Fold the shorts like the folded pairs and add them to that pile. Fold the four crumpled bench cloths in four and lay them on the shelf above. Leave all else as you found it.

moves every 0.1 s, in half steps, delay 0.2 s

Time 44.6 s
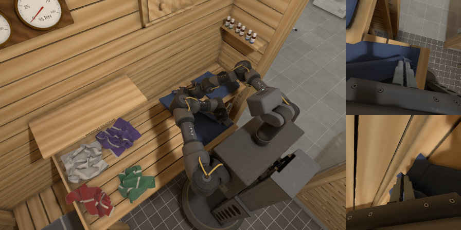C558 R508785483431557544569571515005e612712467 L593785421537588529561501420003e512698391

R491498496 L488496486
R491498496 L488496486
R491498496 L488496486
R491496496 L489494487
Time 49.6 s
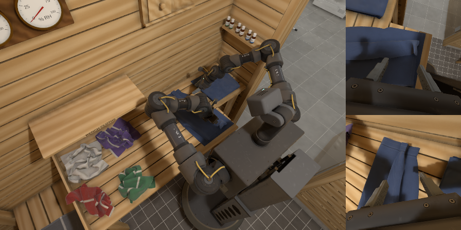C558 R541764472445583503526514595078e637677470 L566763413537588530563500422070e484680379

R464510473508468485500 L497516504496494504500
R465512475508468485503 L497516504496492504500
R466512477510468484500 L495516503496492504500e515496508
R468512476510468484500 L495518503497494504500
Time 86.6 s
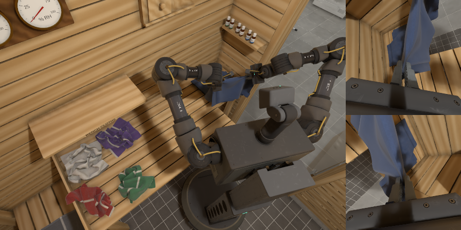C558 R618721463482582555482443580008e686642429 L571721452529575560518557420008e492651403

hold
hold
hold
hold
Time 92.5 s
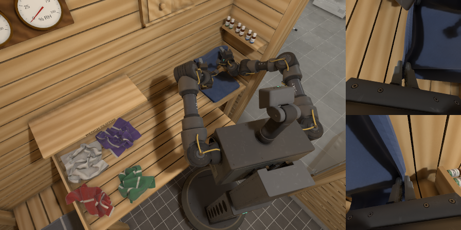C558 R588727537474504596499400504008e657681450 L550727508493503600502600497007e518668417

hold
hold
hold
hold
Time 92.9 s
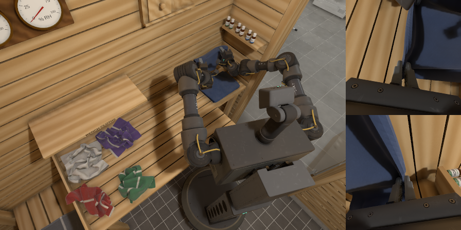C558 R588727537474504596499400504008e657681450 L550727508493503600502600497007e518668417

hold
hold
hold
hold
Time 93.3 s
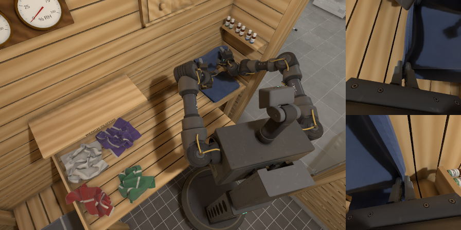C558 R588727537474504596499400504008e657681450 L550727508493503600502600497007e518668417

hold
hold
hold
hold
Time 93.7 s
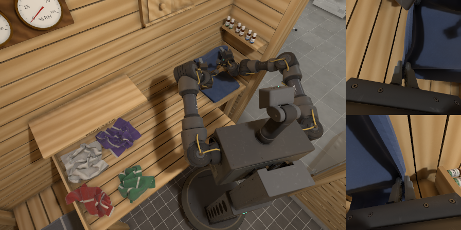C558 R588727537474504596499400504008e657681450 L550727508493503600502600497007e518668417

hold
hold
hold
hold
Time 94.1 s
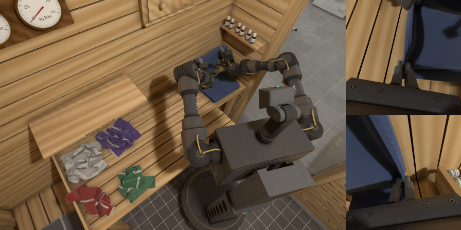C558 R588727537474504596499400504008e657681450 L550727508493503600502600497007e518668417

hold
hold
hold
R496508506 L496508506e495510503
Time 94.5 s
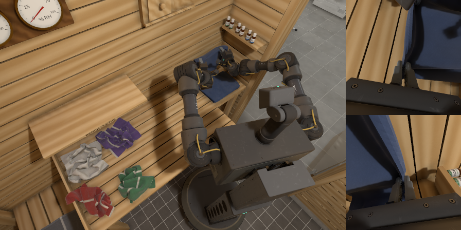C558 R588727537474504596499400504008e657681450 L550727508493503600502600497007e518668417

R492518515498500501500 L491518513499500498500e489520505
R489528519 L489528519e485530505
R491530518497500499500 L491530518497500499500e485532505
R494530514 L494532514497500499500e487532504
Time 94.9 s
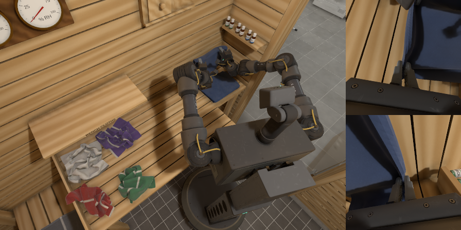C558 R587730539473505596499400504008e655683450 L549730510493504600502600496007e518670418

R498530510497502499500 L497530508e487534504
R503532505497500499500 L502532504498500496500e484538504
R504534500496500500500 L504532498496500497500e484536504
R508530494496500500500e510520502 L507530492496500497500e490528503
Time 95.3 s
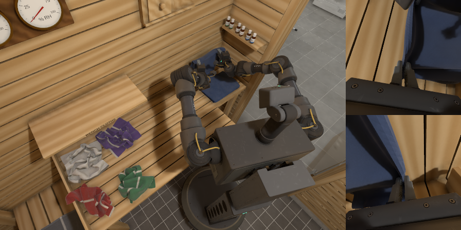C558 R586736542474506596499400506008e652688450 L548736512493506600503600494007e515676419

R512526487495500498500e523520502 L511528486496500497500
R518524482 L517526480496500497500
R519522479497498499500 L519522479497500499500
R518520478497498499500 L520520477497500499500
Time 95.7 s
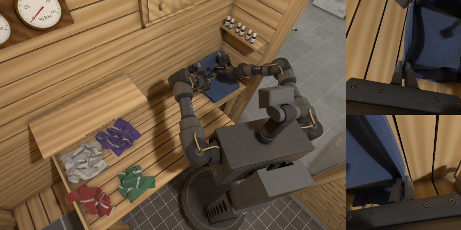C558 R588742540473510596498401510008e654692450 L549742511493509599505600491007e513682419

R519520479495500498500 L518520478496500497500
R519520479 L518520478496500497500
R519520479496500500500 L518520478496500497500
R520522477495498498500 L520524477495500498500
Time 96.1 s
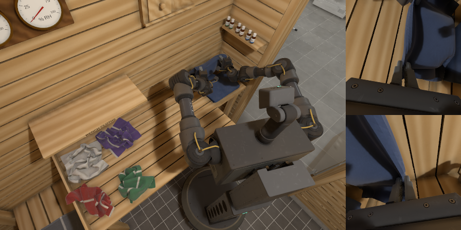C558 R591747536473513595497401513008e658692450 L553747507493511599506599489007e513685420

R521524476492496497500 L519526475494500496500
R520526477492496497500 L519524475493500495500
R520524477492498497500 L519524475493500495500
R521524474492498497500e533508499 L521524474491500496500
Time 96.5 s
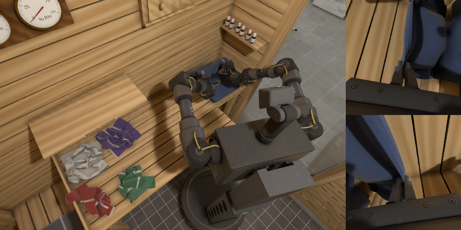C558 R595751531471517594496402517008e662692450 L557752502493515599508599485007e513689420

R521524474492498497500e538516496 L522524473492500497500
R523526475492498497500e537516497 L522524473494500496500
R521524476492498497500 L522524473494500496500
R521524474492496497500 L521524474493500495500
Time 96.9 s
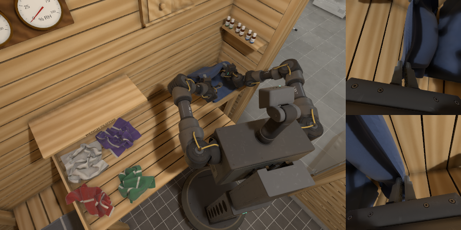C558 R599756526470523593494403522007e668693450 L561756497494521598511597480007e511693420

R521524474492496497500 L519524475493500495500
R521522474493498499500 L519524475493500495500
R521524474493498499500e529512495 L521524474491500496500
R521526476492498497500e537520493 L521524474491500496500
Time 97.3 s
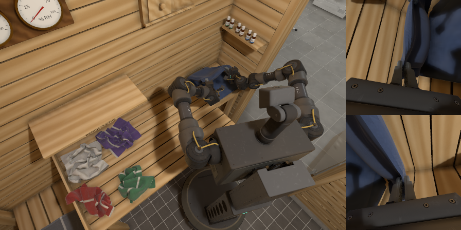C558 R603761521468529590491404528007e673694449 L565761492495526596514596475007e511699420

R521526476491496496500e536516491 L519524475492500497500e498532496
R518522478492496497500 L520524477494500496500e505524497
R518520478492496497500 L518520478493500495500e507516496
R517528476490496498500 L517528476491500496500e500532496
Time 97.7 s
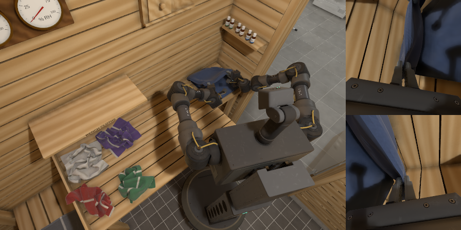C558 R607766517467534588489406533007e679697447 L569766487495532595517594470007e510707419

R516524479491496496500 L517524480491500496500e496534496
R517524480491496496500e523508493 L517526480493500495500
R517524480491496496500e530516489 L516524479493500495500
R519526479492496497500e529520490 L518524478494500496500
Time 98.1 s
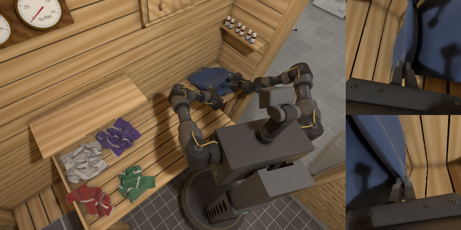C558 R610771512465540585486408538007e683697446 L572771483496537593520591464007e511711418

R519524479492496497500 L518524478491500496500
R516526479492496497500 L517524480491500496500
R514524479492496497500 L514526479491500496500
R514526479489496496500 L516526479493502495500
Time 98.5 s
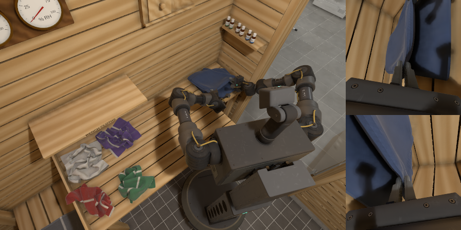C558 R614776508464546581483411543007e688699444 L576776479497542591523589460007e511717417

R517526480489496496500e521512492 L518526478493502495500
R519526479491496496500e527520487 L517526480493500495500e505524493
R517524480492496497500e525518487 L515524481492500497500e507524492
R510514488495498498500 L510514488495500498500
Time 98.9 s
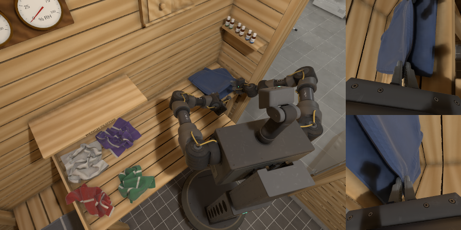C558 R617782504463552577480415548007e691700443 L579782475500547588525586455007e512722416

hold
hold
hold
R502500499
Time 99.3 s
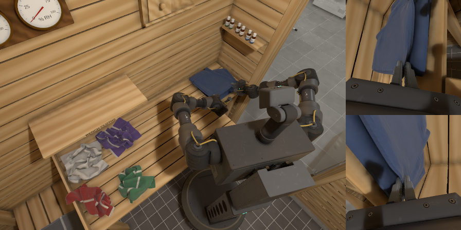C558 R618784502462554575479416550007e694703441 L580784473500549587526584453007e513725415

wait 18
R506500495 L507504492
R511500490 L512504487
R513500487 L516504483
R513498487 L515502486
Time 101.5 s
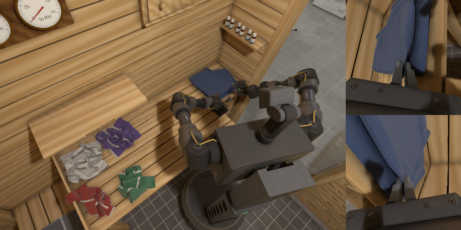C558 R619784502462554575479416550007e694703441 L580784473499549587526584453007e513725415

R512496492 L512500492
R509494496500500500507 L509498496499500498507
R504492500 L504494498
R502492504500500500516 L501492502500500500518
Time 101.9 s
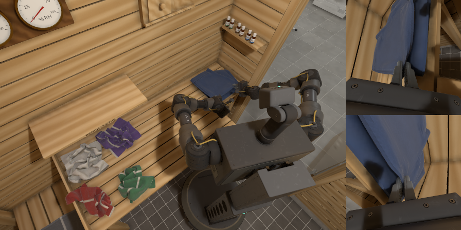C558 R622784500462554575479416550007e697702440 L583784471500549587526584453007e514728414

R498490505 L499492503
R497492504500500500505 L498496501497502499506
R502488495 L496492493
R508486485 L497490481
